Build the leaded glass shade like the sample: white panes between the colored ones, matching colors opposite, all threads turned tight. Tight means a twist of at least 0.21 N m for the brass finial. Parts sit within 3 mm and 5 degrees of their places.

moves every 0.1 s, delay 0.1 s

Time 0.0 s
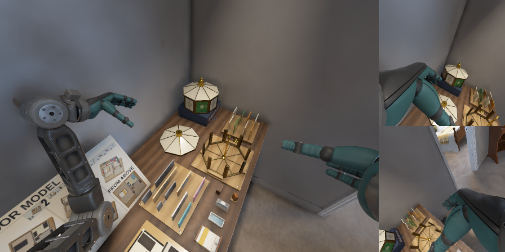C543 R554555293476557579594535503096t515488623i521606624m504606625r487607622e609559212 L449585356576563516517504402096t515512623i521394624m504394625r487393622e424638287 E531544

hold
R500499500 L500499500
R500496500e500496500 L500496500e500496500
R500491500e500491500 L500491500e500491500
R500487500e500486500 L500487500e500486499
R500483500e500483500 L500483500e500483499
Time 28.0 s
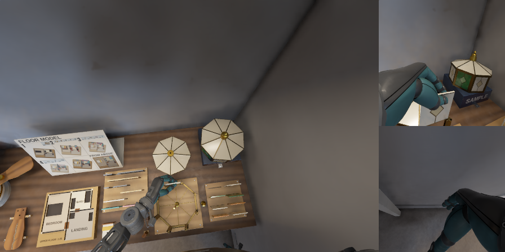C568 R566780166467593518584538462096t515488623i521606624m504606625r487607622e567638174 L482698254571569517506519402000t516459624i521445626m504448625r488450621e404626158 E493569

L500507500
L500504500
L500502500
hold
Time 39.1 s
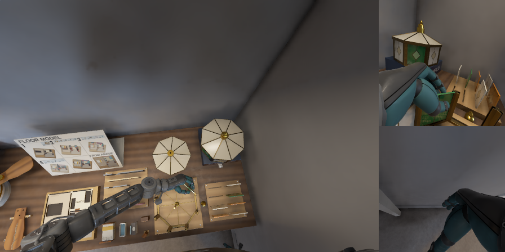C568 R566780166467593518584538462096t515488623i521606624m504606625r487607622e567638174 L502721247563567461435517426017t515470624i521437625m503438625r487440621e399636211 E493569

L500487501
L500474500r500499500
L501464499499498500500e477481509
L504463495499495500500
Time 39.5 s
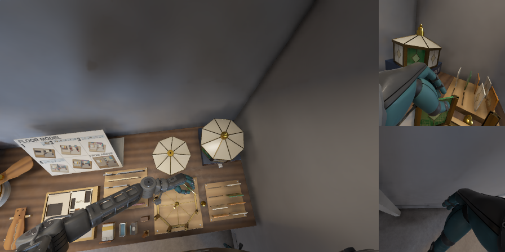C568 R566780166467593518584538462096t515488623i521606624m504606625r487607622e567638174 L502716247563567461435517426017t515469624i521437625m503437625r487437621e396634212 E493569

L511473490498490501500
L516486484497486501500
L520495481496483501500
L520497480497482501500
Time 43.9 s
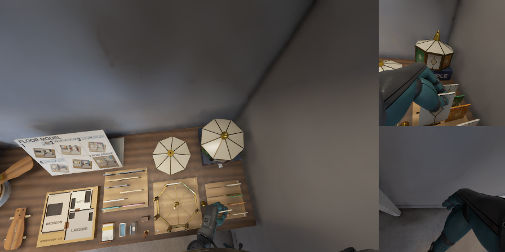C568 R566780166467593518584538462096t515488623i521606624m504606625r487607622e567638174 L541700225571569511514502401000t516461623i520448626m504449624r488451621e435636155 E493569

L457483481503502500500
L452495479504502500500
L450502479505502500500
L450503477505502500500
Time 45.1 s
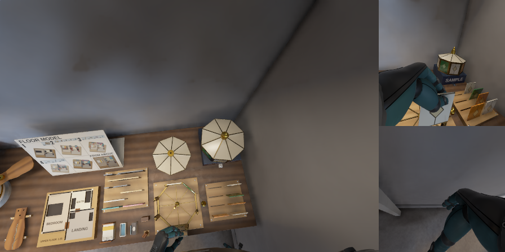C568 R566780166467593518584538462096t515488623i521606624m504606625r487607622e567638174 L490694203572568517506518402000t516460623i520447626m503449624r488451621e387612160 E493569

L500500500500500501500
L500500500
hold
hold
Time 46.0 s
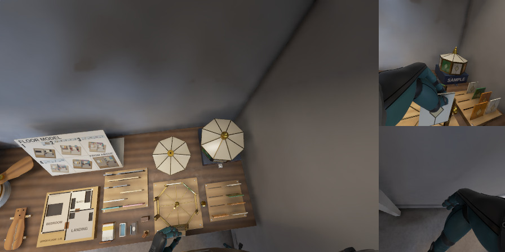C568 R566780166467593518584538462096t515488623i521606624m504606625r487607622e567638174 L489697202571567521508521403000t516461623i520447626m503449624r488451621e387613160 E493569

L499508500
L499508501501499500500
L500506500
hold
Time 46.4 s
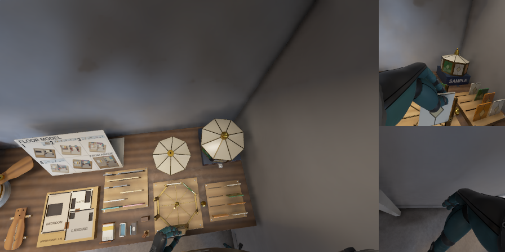C568 R566780166467593518584538462096t515488623i521606624m504606625r487607622e567638174 L489700202571566524511524404000t516460623i520447626m503449624r488451621e390616160 E493569

L499501500
hold
hold
L500511500
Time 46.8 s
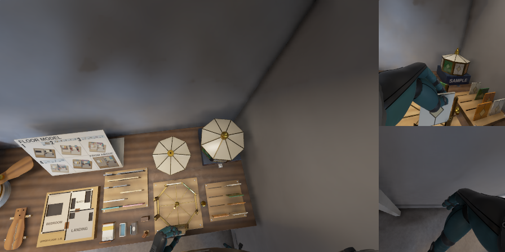C568 R566780166467593518584538462096t515488623i521606624m504606625r487607622e567638174 L489700202571566524511524404000t516460623i520447626m503449624r488451621e390616160 E493569

L500523500
L500531500
L500532499
L499532500t501469483i498525487
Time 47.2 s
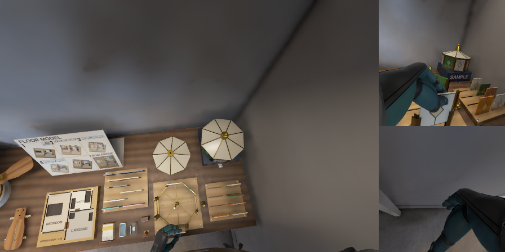C568 R566780166467593518584538462096t515488623i521606624m504606625r487607622e567638174 L489710202571566525511524404000t516460623i520447626m503449624r488451621e394621161 E493569

L500530500500500500500
L500522500
L500515500t500476489i498519491m501507496r500501500
L499507500500500500500t500491497i499506498m500502499
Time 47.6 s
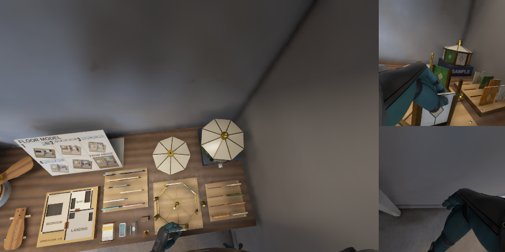C568 R566780166467593518584538462096t515488623i521606624m504606625r487607622e567638174 L489720202571565525511524404000t516461623i522448626m503450624r488451621e400627163 E493569

Lt500501500i500499500m500499500r500499500
Lt500503500i500497500m500497500r500496500
Lt500504500i500495500m500495500r500497499
Lt499508500i500489499m500489500r500487500
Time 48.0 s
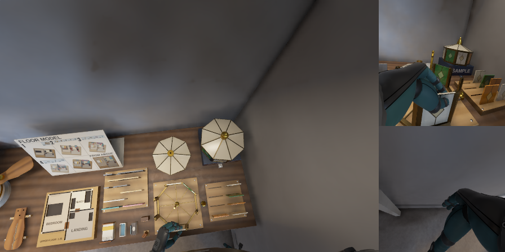C568 R566780166467593518584538462096t515488623i521606624m504606625r487607622e567638174 L489721202571565525511524404002t517464624i521445626m503447624r488449621e401628164 E493569

Lt499507501i500491500m500491501
Lt499503501i500495500
hold
Li500501499
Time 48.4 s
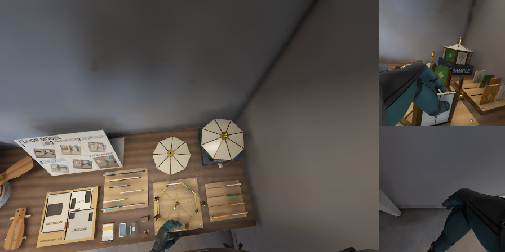C568 R566780166467593518584538462096t515488623i521606624m504606625r487607622e567638174 L489721202571565525511524404018t516470624i521436626m503438625r488438621e401628164 E493569

hold
Li500501500
hold
L500498500
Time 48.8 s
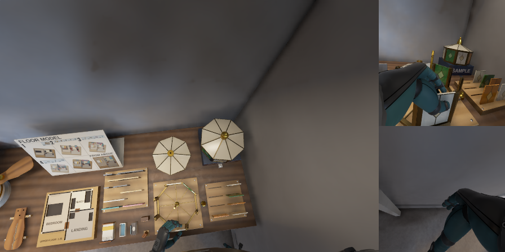C568 R566780166467593518584538462096t515488623i521606624m504606625r487607622e567638174 L489721202571565525511524404017t515469625i521437625m503438625r488437621e401628164 E493569

L500487500
L501474500
L506465501499500500500e483483493
L514463504498500500500e488485492
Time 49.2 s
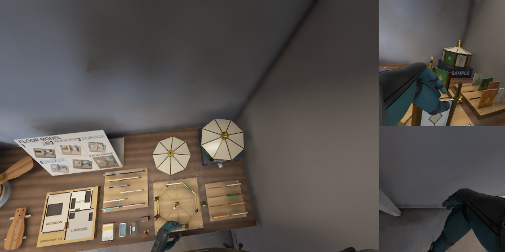C568 R566780166467593518584538462096t515488623i521606624m504606625r487607622e567638174 L489715202571566525511524404016t515469625i521438626m503438625r488437621e398625162 E493569

L530472508495499500500e503495489
L544485512493499500500e521506485
L554493515491499499500
L555495516491499499500
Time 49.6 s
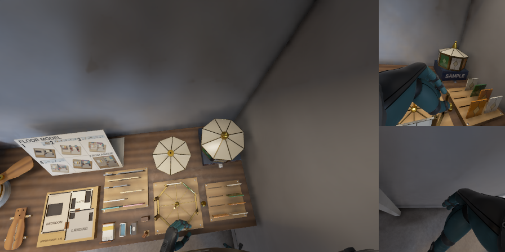C568 R566780166467593518584538462096t515488623i521606624m504606625r487607622e567638174 L502705206571568520512517402016t515469625i521438626m503438625r488437621e399623158 E493569

L553495516491499500500
L551496515491499500500
L542496512493500500500
L530498508495500500500e534503491
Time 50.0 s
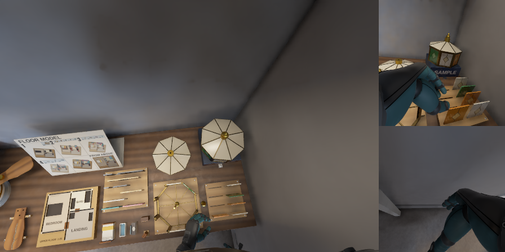C568 R566780166467593518584538462096t515488623i521606624m504606625r487607622e567638174 L523703212571569512514503401016t515469625i521438626m503438625r488437621e418627149 E493569

L515499505
L506500502499500500500
L500500500
hold
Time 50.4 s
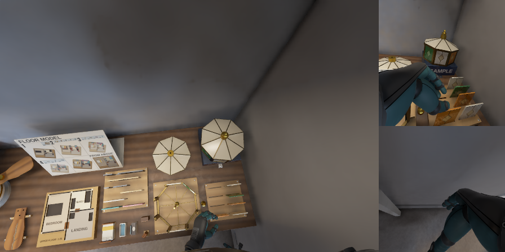C568 R566780166467593518584538462096t515488623i521606624m504606625r487607622e567638174 L529703214571569510513500401016t515469625i521438626m503438625r488437621e428628147 E493569

L501502500
L507511502499500500500
L515520504497499500500
L521529507496499500500
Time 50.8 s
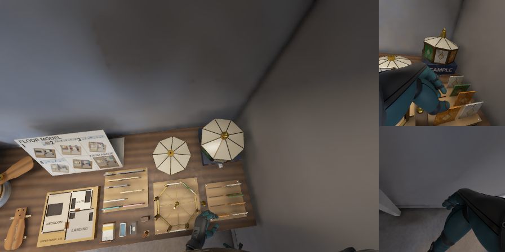C568 R566780166467593518584538462096t515488623i521606624m504606625r487607622e567638174 L531706214571569509514499401016t515469625i521438626m503438625r488437621e429629148 E493569

L524533507496499500500
L520531506
L515527503498500500500t500494500i500506500m501505500r500504500
L510523501
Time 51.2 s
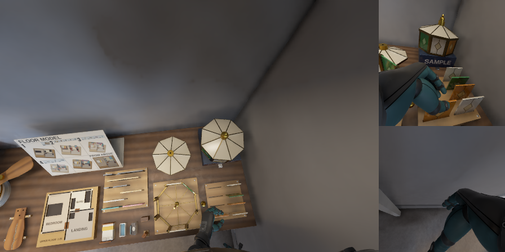C568 R566780166467593518584538462096t515488623i521606624m504606625r487607622e567638174 L540718217572569507515495401016t515469625i521438626m503438625r488437621e439636154 E493569

L508519500i500506500m500505500r500504500
L504511500t500495500i500506500m500505500r500504500
L501505500t499495500i500506500m500505500r500504500
Lt499495500m500505500r500504500
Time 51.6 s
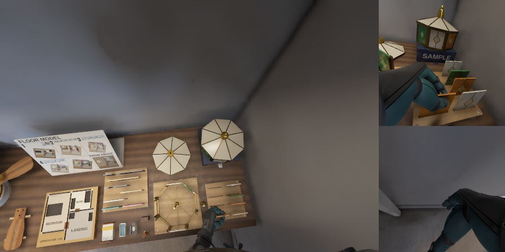C568 R566780166467593518584538462096t515488623i521606624m504606625r487607622e567638174 L543724217572569506515494401003t516463625i521445626m504444625r488443621e443640161 E493569

Lt500493498i499506498m500501499r500508500
Lt502478491i499513494m500504497
Lt504466482i498519490m501508495r501508498
Lt505463479i498521489m501509495
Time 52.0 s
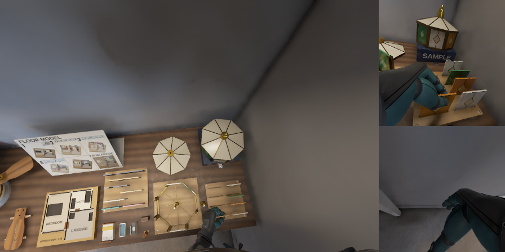C568 R566780166467593518584538462096t515488623i521606624m504606625r487607622e567638174 L542725217572570506515494401000t515461625i522447626m504446625r487447623e443640161 E493569

Lt505463479i497523489m501510495
L500498499
L500487499t505464480r501508496
L501474499
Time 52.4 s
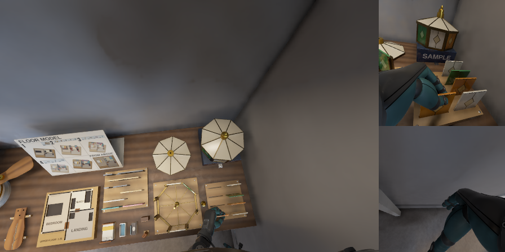C568 R566780166467593518584538462096t515488623i521606624m504606625r487607622e567638174 L542724217571570506514494401000t516460624i521447626m505447625r487447622e443640161 E493569

L501459499501500500500e497482472
L500449500503500500500i498524488m500509496r501505498e493480471
L499442501504499500500e485484479
L497443499504498501500e483486483
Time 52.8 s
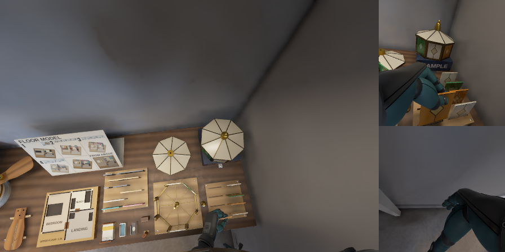C568 R566780166467593518584538462096t515488623i521606624m504606625r487607622e567638174 L542707217571570508514497401000t516460624i521446626m505448624r488450621e441633151 E493569

L487456497504493502500
L476472496505487502500
L469487495506482502500
L467496496506481502500
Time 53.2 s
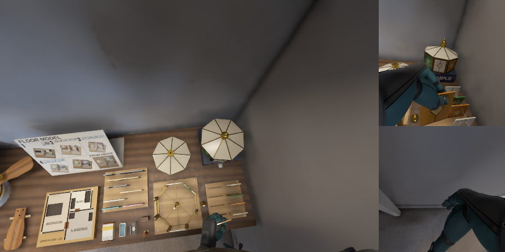C568 R566780166467593518584538462096t515488623i521606624m504606625r487607622e567638174 L535691216568571521527503404000t516460624i521446626m505448625r488451621e435626143 E493569

L467501496506480502500
L467502496506480502500
L467502496505481502500
L467502496505481502500
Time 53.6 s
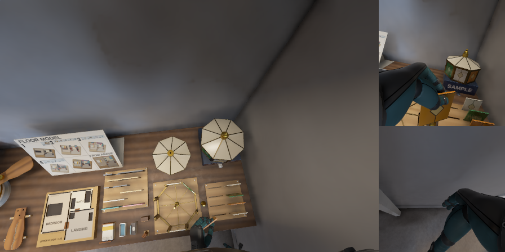C568 R566780166467593518584538462096t515488623i521606624m504606625r487607622e567638174 L521691215557570544552512415000t516460624i521446626m505448625r488451621e432623141 E493569

L468503496505481503500
L470504496505481503500t503464480i498525487m500507496
L476508497504485502500
L484511498502490501500
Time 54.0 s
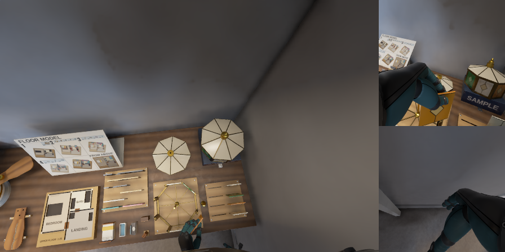C568 R566780166467593518584538462096t515488623i521606624m504606625r487607622e567638174 L508692214540568561571519432000t516460624i521447626m504448625r488450621e433622139 E493569

L492509500501495501500
hold
hold
hold
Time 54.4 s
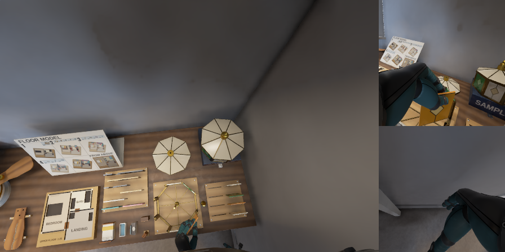C568 R566780166467593518584538462096t515488623i521606624m504606625r487607622e567638174 L505695214536567565575521437000t516460624i521447626m504448624r488450621e435622139 E493569

L500504498499500499500
L500509496499499499500
L500510497500499499500e501506505
L501508499
L500507500
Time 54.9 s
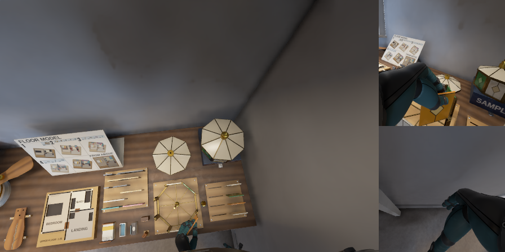C568 R566780166467593518584538462096t515488623i521606624m504606625r487607622e567638174 L505697213536567565576519438000t516460624i521447626m504448624r488450621e435623140 E493569

L500506499
L500504500
hold
L500500500
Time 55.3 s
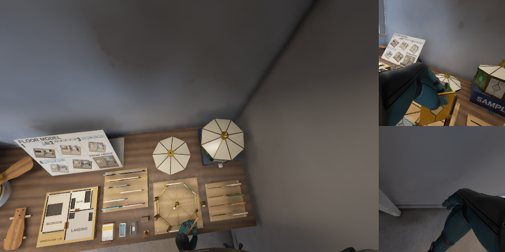C568 R566780166467593518584538462096t515488623i521606624m504606625r487607622e567638173 L505700213536567565576519438000t516460624i521447626m504448625r488450621e436625141 E493569

hold
L500501500t502464480m500506497
L500511500499500500500
L500523500
L500530500
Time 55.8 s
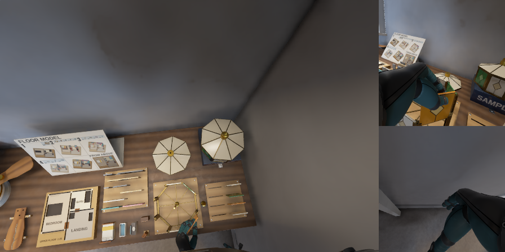C568 R566780166467593518584538462096t515488623i521606624m504606625r487607622e567638173 L505703213536567564576519438000t516460624i521447626m503448625r488450621e436625142 E493569

L500532500500501499500
L500532500
L500530500499501500500
L500523500
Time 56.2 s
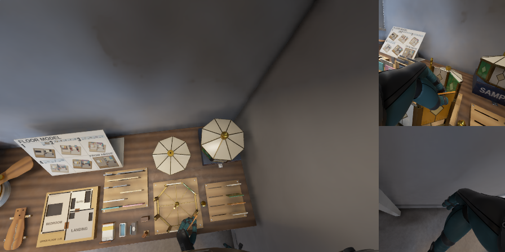C568 R566780166467593518584538462096t515488623i521606624m504606625r487607622e567638173 L505715213537567564576518437000t516460624i521447626m503448625r488450621e440630147 E493569

L500515500499500500500t501472487i498519491m501505498
L500507499t500490497i499507498m500502500r500501499
Lt500501500i500499500m500499500r500499500
Lt500503500i500497500m500497500r500497500
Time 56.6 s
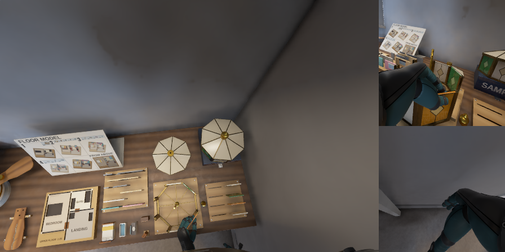C568 R566780166467593518584538462096t515488623i521606624m504606625r487607622e567638173 L505721213537567564576518437000t516461625i521446627m503448625r488450621e443633151 E493569

Lt500505499i500492500m500495499r500495500
Lt499509500i500487500m500490500r500492499
L500500500t499507500i500493499m500492500r500491500
Lt499504500i500498499r500492500
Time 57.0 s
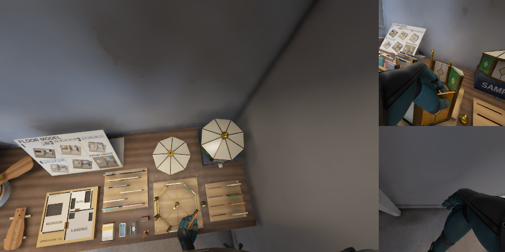C568 R566780166467593518584538462096t515488623i521606624m504606625r487607622e567638173 L505721213537567564576518437014t516467624i521436627m503440625r488443621e443633151 E493569

Li500502499r500495501
Li500502500
hold
hold
L500487500
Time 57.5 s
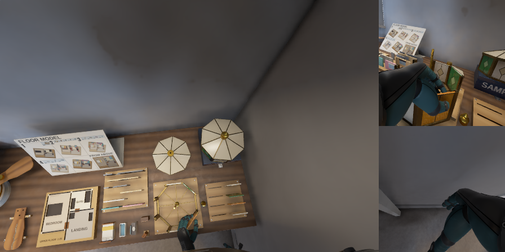C568 R566780166467593518584538462096t515488623i521606624m504606625r487607622e567638173 L505721213537567564576518437017t515469624i521437626m503437625r488437622e443633151 E493569

L501474501
L504464503500502500500e483487485
L509463508499505499500e483489489
L519473519498510498500
